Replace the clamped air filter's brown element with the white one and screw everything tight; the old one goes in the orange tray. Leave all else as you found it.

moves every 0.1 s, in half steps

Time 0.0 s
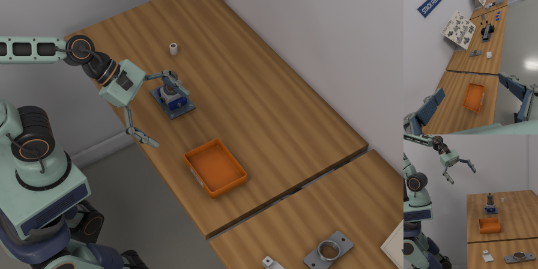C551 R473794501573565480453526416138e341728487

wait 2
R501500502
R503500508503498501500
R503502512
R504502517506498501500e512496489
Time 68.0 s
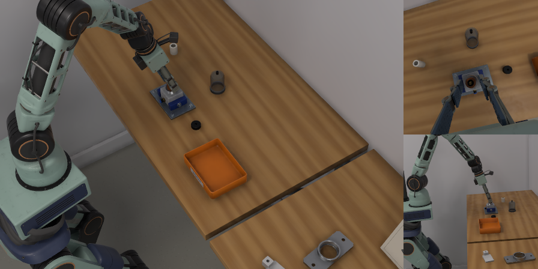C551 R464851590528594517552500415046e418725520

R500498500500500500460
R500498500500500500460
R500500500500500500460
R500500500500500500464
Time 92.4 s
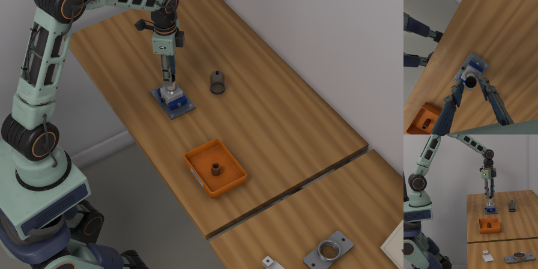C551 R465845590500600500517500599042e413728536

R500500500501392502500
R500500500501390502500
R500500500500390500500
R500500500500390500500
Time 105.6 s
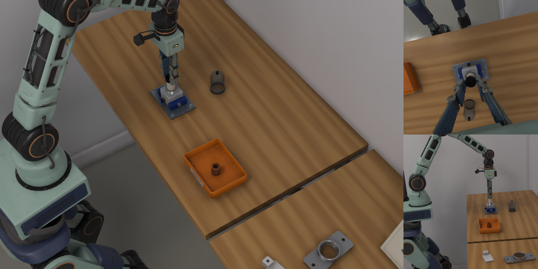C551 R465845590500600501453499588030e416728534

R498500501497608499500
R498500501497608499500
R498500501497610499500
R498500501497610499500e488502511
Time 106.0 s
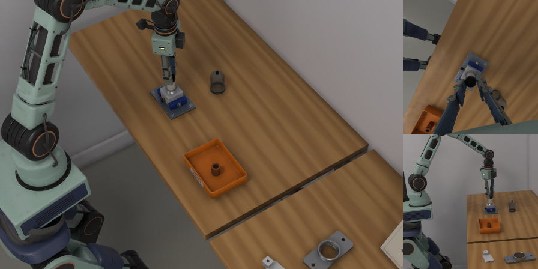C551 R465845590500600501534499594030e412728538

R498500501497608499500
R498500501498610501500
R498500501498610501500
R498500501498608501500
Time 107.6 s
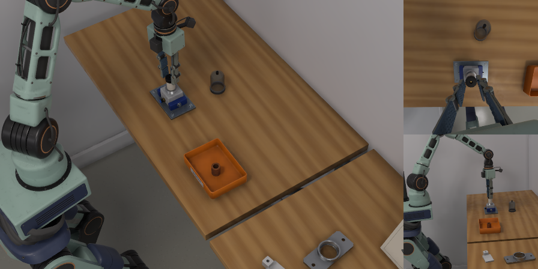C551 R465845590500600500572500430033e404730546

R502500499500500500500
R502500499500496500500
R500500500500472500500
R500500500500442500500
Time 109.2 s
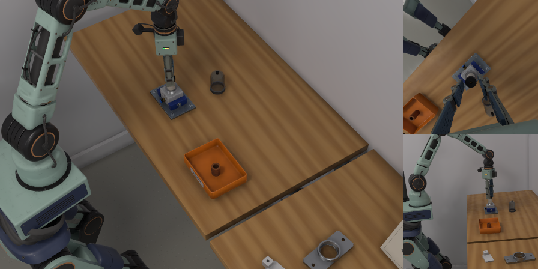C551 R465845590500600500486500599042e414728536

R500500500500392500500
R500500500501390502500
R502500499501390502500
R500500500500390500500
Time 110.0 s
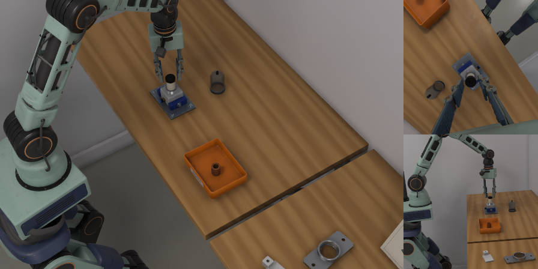C551 R465845590500600500403500476042e421729529

R500502500501392502500
R502500499500392500500
R498500501500390500500
R498500501500390500500
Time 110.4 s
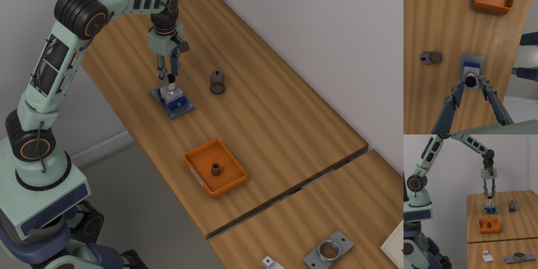C551 R465845590500600500452500412042e426730525

R500500500500392500500
R500500500500392500500
R500500500499392503500
R500500500499394503500
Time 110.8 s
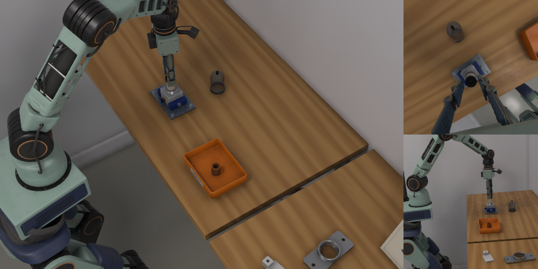C551 R465845590500600500532500405042e432732521

R500500500500408500500
R500500500500428500500
R500500500500460500500
hold
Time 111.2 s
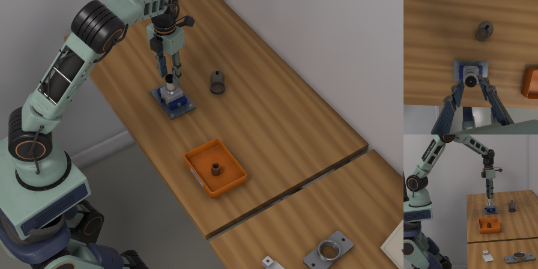C551 R465845590500600500576499435042e435734519

hold
R500500500500500500460
R500500500500500500460
R500500500500500500460
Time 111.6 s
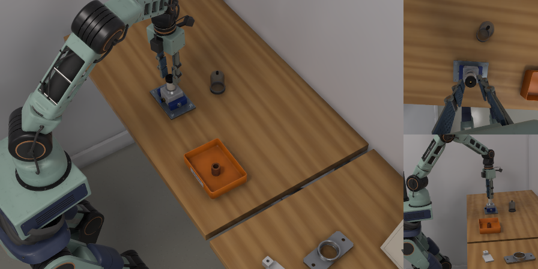C551 R465845590500600500577499436033e435734518

hold
hold
hold
R500500500500506500500
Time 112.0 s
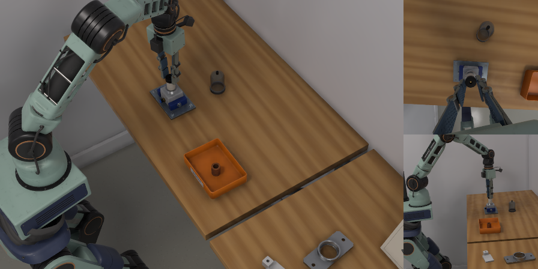C551 R465845590500600500577499436029e435734518

R500500500500530500500
R500500500500556500500
R500500500500582500500
R500500500500600500500
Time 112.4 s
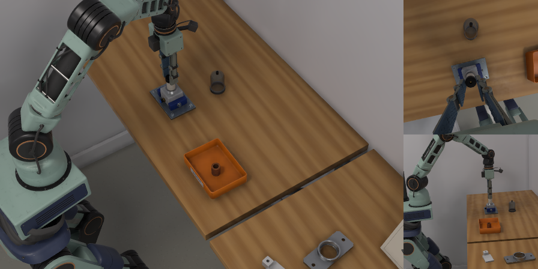C551 R465845590500600500545500411029e432733521

R500500500502606499500
R500500500501608497500
R500500500499608498500
R500500500500608500500
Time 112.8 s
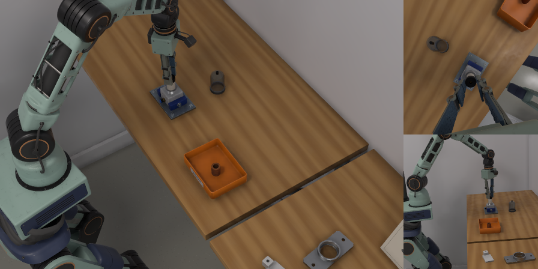C551 R465845590500600500466500406029e427731525

R500500500500610500500
R500500500499610498500
R498500501499610498500
R500500500499608498500
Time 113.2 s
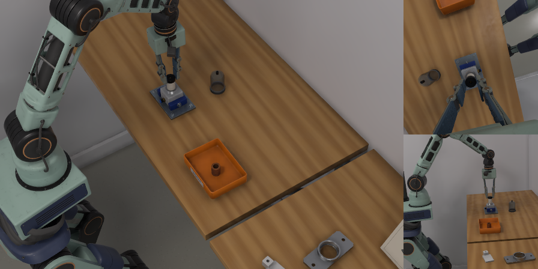C551 R465845590500600500412500453029e422729529

R500500500500610500500
R500500500499608498500
R498500501499610498500
R498500501499610498500
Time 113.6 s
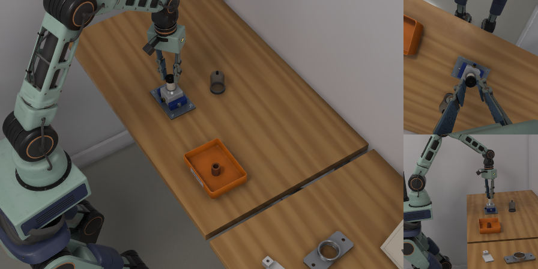C551 R465845590499600500410499544029e419729532

R498500501499610498500
R498500501499610498500
R498500501499608498500
R498500501497608499500
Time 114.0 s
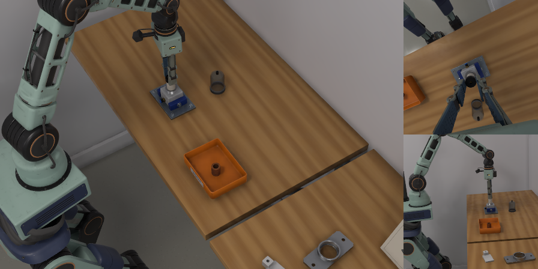C551 R465845590500600501473499596029e415728535

R498500501497608499500
R498500501497608499500
R498500501497608499500
R498500501497608499500
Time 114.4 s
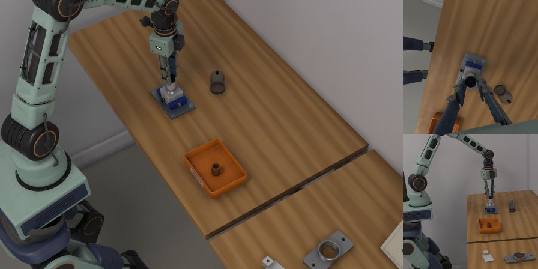C551 R465845590500600501552499585029e411728538

R498500501497610499500e490504514
R498500501498608501500
R498500501498608501500
R498500501498608501500
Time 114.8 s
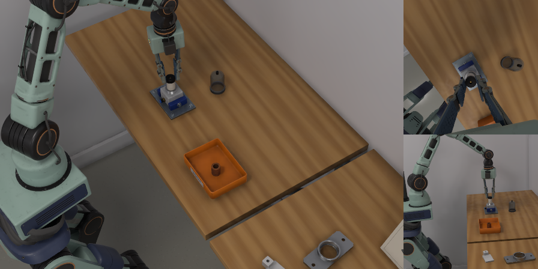C551 R465845590501600500598499519029e408729542

R498500501501610502500
R498500501500606500500
R498500501500590500500
R498500501500570500500
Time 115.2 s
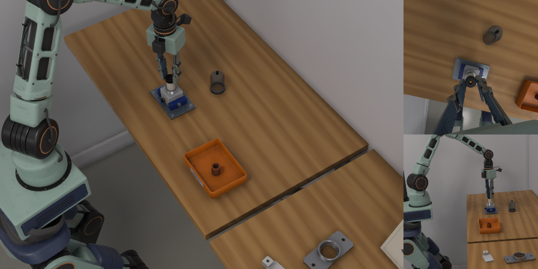C551 R465845590501600500587500451029e404730545

R498500501500540500500
R498500501500516500500
hold
hold
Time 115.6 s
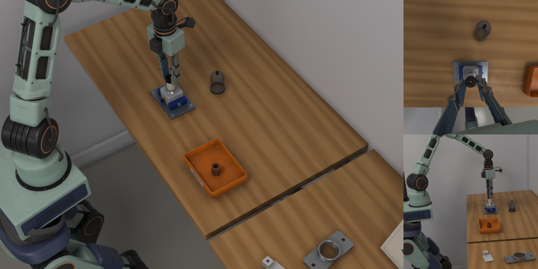C551 R465845590501600500572500431029e404730546

R498500501500502500516
hold
hold
hold
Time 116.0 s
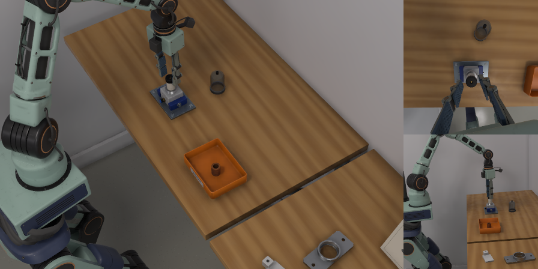C551 R465845590500600500572500430046e403730546

R502494499500498500500
R502480499500496500500
R507468500500472500526
R519462507500432500500
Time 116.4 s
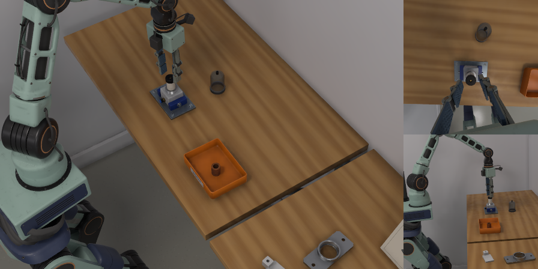C551 R466841590501600500578500438047e403729544

R531470510499406503500
R542488513499400503500
R545502513500398500500
R545506513502398499500
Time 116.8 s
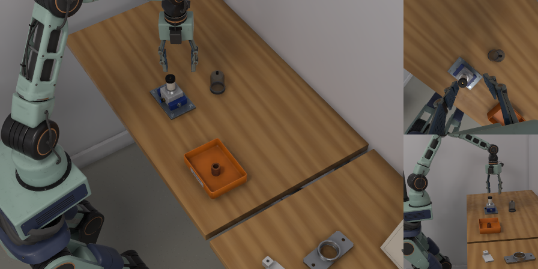C551 R474838593500600500600500507072e411731544

R542508513503396501500
R541508511501398502500
R539510512500398500500
R541512514502398499500
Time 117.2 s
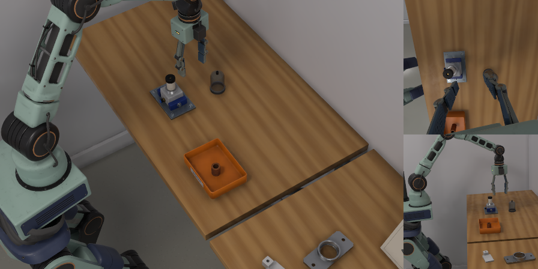C551 R483839596500600500565501576072e420736545

R539512512502398499500
R541512511500398500500
R542516513501398502500
R546518515503396501500
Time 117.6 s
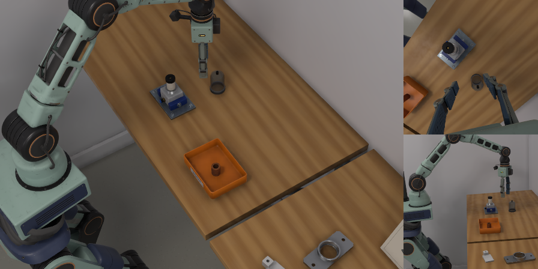C551 R492842598500600499493501600072e430742545

R545518513502406499500
R539516512502420499500
R528512510500444500500
R514504503500474500500
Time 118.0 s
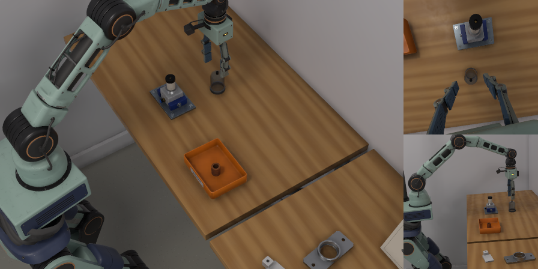C551 R501846601500600500438500578072e439749545

R503500501
hold
hold
R500522500500500500490
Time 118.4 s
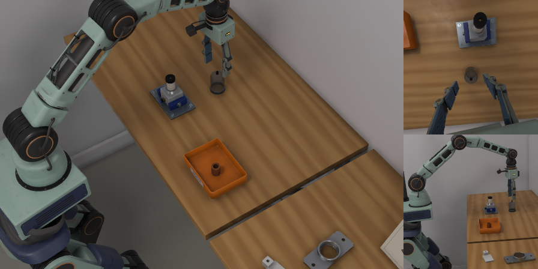C551 R501846601500600500436500577072e439749545

R500544500
R500560500
R501564502
R500552500
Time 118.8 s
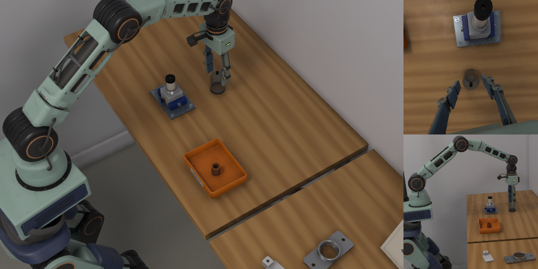C551 R501858601499600500436500577062e442754547

R500534500
R500516500
hold
hold
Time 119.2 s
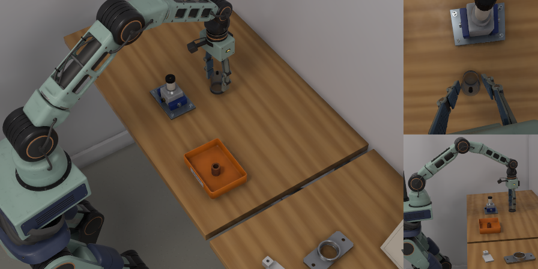C551 R501862601500600500436500577062e443755547

R500498500502500499460
R500498500500500500460
R500500500500500500460
R500502500500500500460
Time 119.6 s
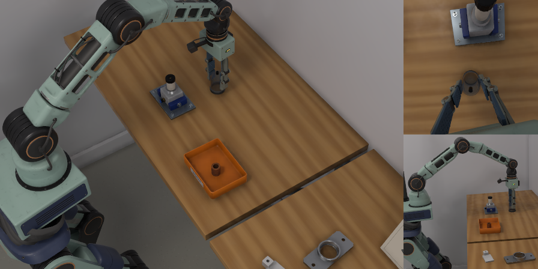C551 R501862601500600500436500577045e442755547

R499500498500500500490
R500500500500500500490
R500500500500500500490
hold
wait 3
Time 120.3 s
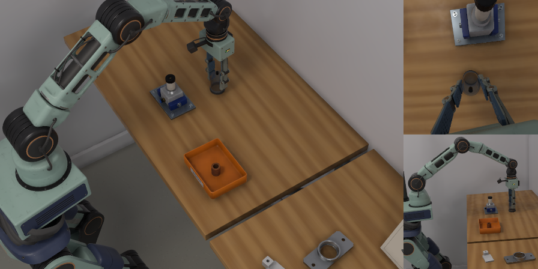C551 R501862601500600500436500577045e442755547

R500494500
R500482500500494500500
R494462499500460500500
R485448496500424500500
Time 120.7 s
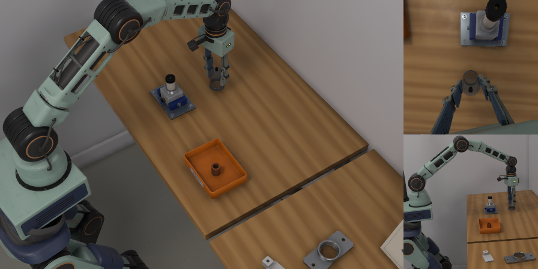C551 R500856601500600500421500561045e442753546

R476448492501406502500
R469456490501400502500
R466462489498400501500
R464462490498398501500
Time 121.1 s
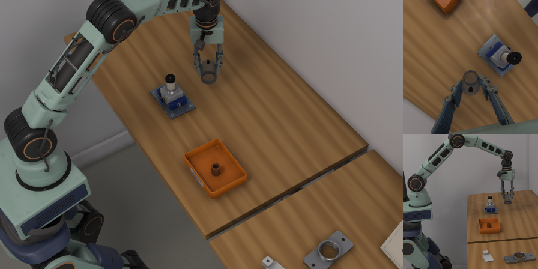C551 R493847598500600500401500490045e439745538

R467464491498400501500
R469466490501400502500e499480462
R469468490501400502500e500482461
R469466490501400502500
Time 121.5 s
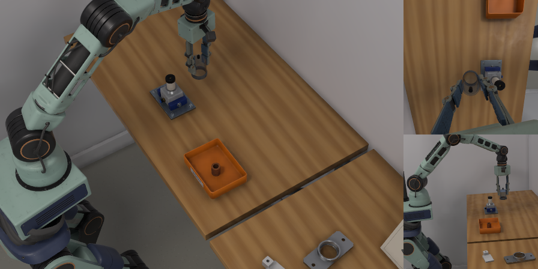C551 R486839596500600500436501423045e438740530

R466468492498400501500
R464470490498398501500
R459478486499398503500
R457484486501400502500
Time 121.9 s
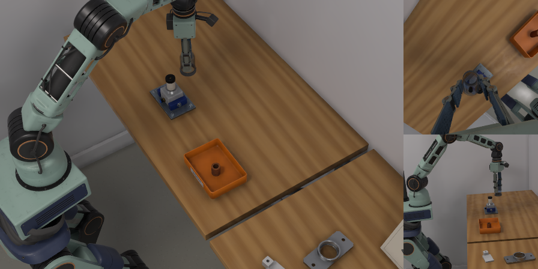C551 R478833594500600500508500400045e436736523

R451492485500400500500
R447500485498402501500
R451506485499414503500
R461506488499434503500
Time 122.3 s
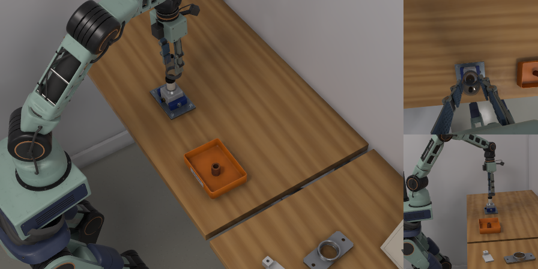C551 R467833591500600500570500428045e433733516

R477504491500464500500
R492502498500490500500
hold
hold
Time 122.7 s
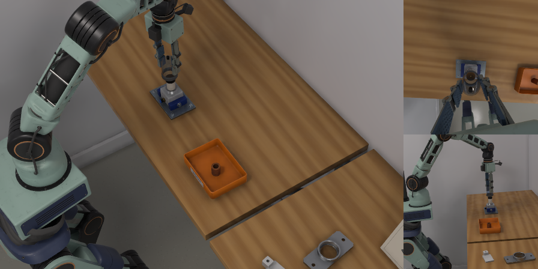C551 R465834590500600500576500436045e433732515

R500518500
R500538500
R501550502
R500548500
